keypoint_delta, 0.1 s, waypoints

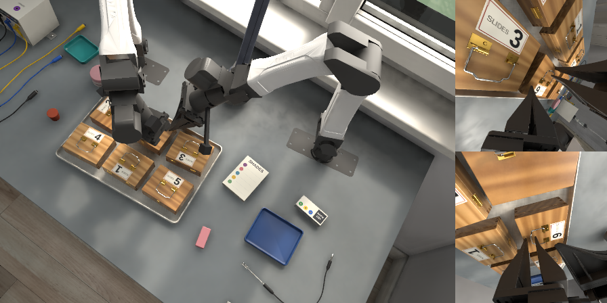R -126 860 427, 31 95 -8, 51 -9 85, 15. L -57 865 450, -67 74 3, -74 -67 4, 0. Camera 913, 9 91 41, 99 -10 0

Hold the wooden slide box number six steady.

R499500499504500504499501496 L500500500500500500500500500
